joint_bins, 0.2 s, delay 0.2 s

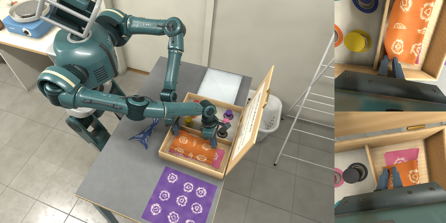R joints 82 -9 -113 29 -97 66 -137, 656 -53 44, 31 -21 -93, -1 -98 22, 13. L joints 100 4 -128 93 -101 40 -83, 466 -43 42, 26 -21 -94, -2 -98 21, 13. Torso joints 421. Base. Camera 720 -674 1091, -26 55 -79, 93 37 -5

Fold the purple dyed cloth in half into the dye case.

128 125 129 125 129 129 127 29 129 130 128 129 128 128 127 29 128 128 128 128
